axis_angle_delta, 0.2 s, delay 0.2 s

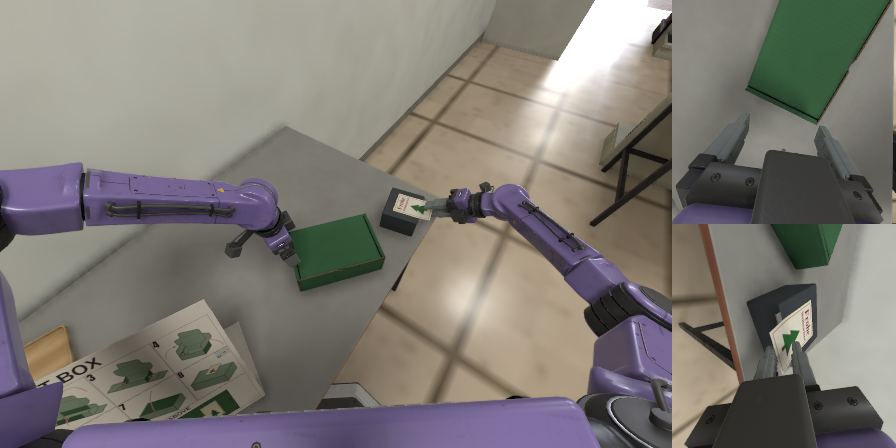R 636 -322 91, 45 63 -64, 27 58 77, 23. L 485 107 162, 17 -10 -98, -87 -48 -10, 94. Base. Head -3 54. Camera 123 -4 749, 58 -3 -81, -5 -100 0

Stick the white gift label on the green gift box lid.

right position: 0.3 0.6 0.3; gripper: 0.0
left position: 0.0 0.0 0.0; gripper: 9.4
head: 0.1 0.0
